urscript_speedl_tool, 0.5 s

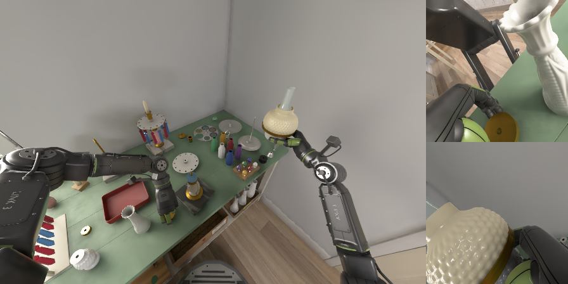R 258 376 452, -82 11 57, 57 0 82, 72, tips 14 5 124, 23 91 125, 5 93 125, -10 43 56, -22 41 51. L -193 633 235, 0 100 -1, -33 1 94, 50, tips 14 -13 124, 24 -78 126, 7 -79 125, -10 -43 55, -22 -42 50. Base. Head 1 43. Camera 667, 0 68 73, 100 0 0

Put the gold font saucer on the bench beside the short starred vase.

speedl(in_tool([0.000, 0.000, 0.000, 0.00, 0.00, 0.00]), a=5) # right
rq_move(105) # right
set_thumb([0.000, 0.000, 0.000]) # right
set_index([0.000, 0.000, 0.000]) # right
set_middle([0.000, 0.000, 0.000]) # right
set_ring([0.000, 0.000, 0.000]) # right
set_little([0.000, 0.000, 0.000]) # right
speedl(in_tool([0.001, 0.000, 0.033, 0.00, 0.00, 0.00]), a=5) # left
rq_move(161) # left
set_thumb([0.000, 0.000, 0.000]) # left
set_index([0.000, 0.000, 0.000]) # left
set_middle([0.000, 0.000, 0.000]) # left
set_ring([0.000, 0.000, 0.000]) # left
set_little([0.000, 0.000, 0.000]) # left
set_base([0.000, 0.000, 0.000])
set_head([0.00, 0.00])
